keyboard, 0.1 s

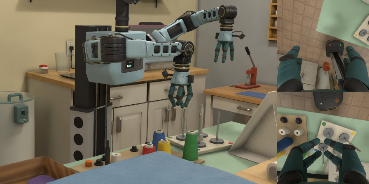R 178 356 1632, 1 100 0, 63 0 78, 9, tips 19 -14 129, 19 11 128, -19 11 127, -19 -11 128. L 418 209 2010, 0 100 0, -49 0 -87, 112, tips 19 66 131, 19 -66 131, -19 -66 131, -19 66 131. Base. Camera 524, 1 19 98, 100 -3 0

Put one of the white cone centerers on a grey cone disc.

R> a13 f9 s14 q9 z15
